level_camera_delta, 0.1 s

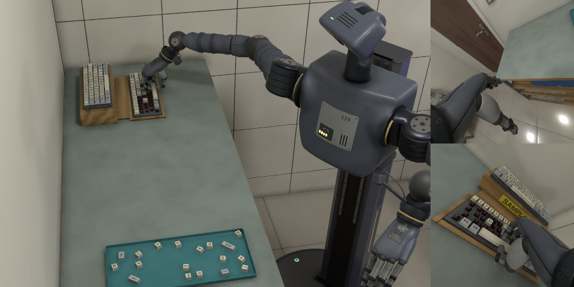R -231 1255 1987, 0 100 0, -98 0 -20, 4, tips 18 33 107, 18 59 108, 7 45 63, -10 42 56, -22 42 51. L 380 1061 922, 0 100 0, 68 0 74, 96, tips 15 12 123, 21 -106 124, 4 -106 125, -13 -107 122, -28 -104 102. Base. Camera 1284, 0 61 80, 100 -1 0

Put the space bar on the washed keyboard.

R500504500500500500496t501506497i501494497m500500500r500499501l500500500 L500500500 B500500500
